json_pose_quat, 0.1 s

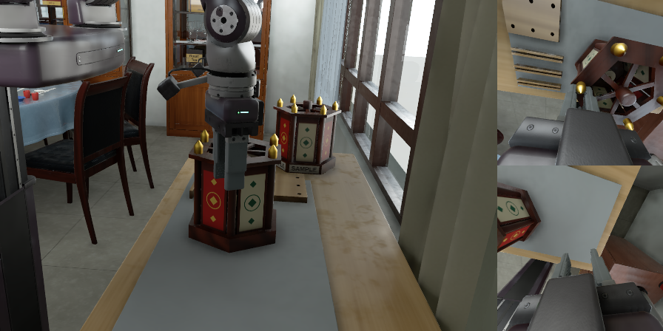R 431 -283 231, 0 0 -100, 44 -90 0, 40. L 412 64 210, 1 -1 -100, 0 -100 1, 17. Base. Camera 497 -927 471, -5 94 -32, 100 7 4
{"right": {"position": [0.431, -0.283, 0.231], "rotation": [0.002, -0.974, -0.226, -0.001], "gripper": 0.040}, "left": {"position": [0.412, 0.064, 0.210], "rotation": [0.005, 1.000, 0.002, 0.003], "gripper": 0.017}, "base": [0.000, 0.000, 0.000]}

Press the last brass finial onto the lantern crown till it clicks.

{"right": {"position": [0.432, -0.283, 0.231]}, "left": {"position": [0.410, 0.064, 0.199], "rotation": [0.004, 1.000, 0.002, -0.002], "gripper": 0.008}}
